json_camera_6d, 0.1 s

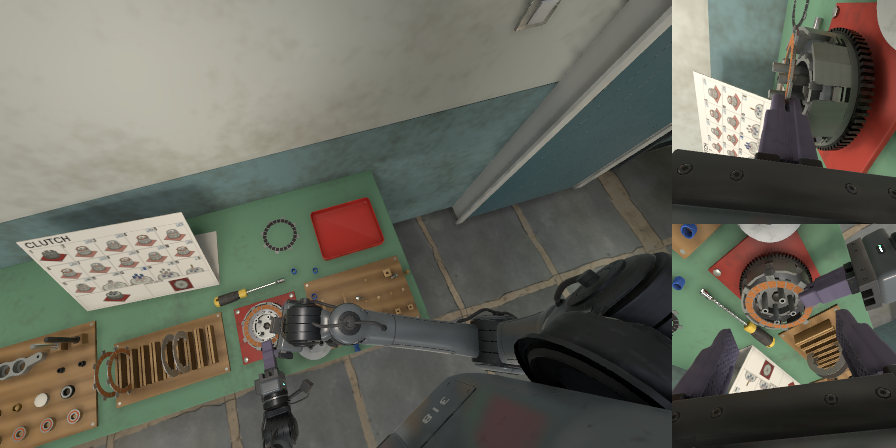R -128 261 749, -33 35 88, -10 91 -40, 94. L -192 343 854, -28 -80 52, 6 53 85, 2. Base. Head -39 69. Camera 1774, 0 -36 -93
{"right": {"position": [-0.128, 0.261, 0.749], "rotation": [0.937, 0.224, 0.269, -0.102, 0.910, -0.402], "gripper": 0.094}, "left": {"position": [-0.192, 0.343, 0.854], "rotation": [0.957, -0.271, 0.101, 0.061, 0.530, 0.846], "gripper": 0.002}, "base": [0.000, 0.000, 0.000], "head": [-0.689, 1.200]}

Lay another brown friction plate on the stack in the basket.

{"right": {"position": [-0.128, 0.261, 0.749], "rotation": [0.937, 0.224, 0.269, -0.102, 0.910, -0.403], "gripper": 0.094}, "left": {"position": [-0.192, 0.344, 0.859], "rotation": [0.957, -0.273, 0.102, 0.062, 0.532, 0.844], "gripper": 0.000}, "base": [0.000, 0.000, 0.000], "head": [-0.689, 1.200]}
